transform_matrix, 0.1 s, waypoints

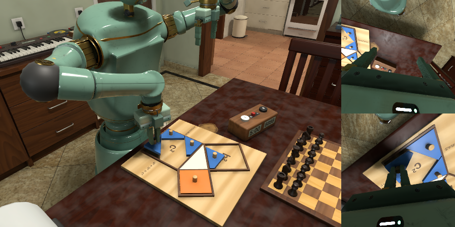R 412 -202 60, 1 0 -100, 35 94 0, 12. L 358 202 302, 0 0 -100, 0 100 0, 110. Base. Camera 869 -690 592, -52 66 -54, 79 61 -1
right matrix: -0.935 0.355 0.008 0.412 0.355 0.935 -0.001 -0.202 -0.008 0.002 -1.000 0.060; gripper: 0.012
left matrix: -1.000 -0.002 -0.002 0.358 -0.002 1.000 -0.002 0.202 0.002 -0.002 -1.000 0.302; gripper: 0.110
base: 0.000 0.000 0.000

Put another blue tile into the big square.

right matrix: -0.934 0.356 0.006 0.412 0.356 0.934 0.001 -0.202 -0.005 0.003 -1.000 0.061; gripper: 0.000
left matrix: -1.000 -0.002 -0.001 0.359 -0.002 1.000 -0.002 0.202 0.001 -0.002 -1.000 0.302
base: 0.000 0.000 0.001
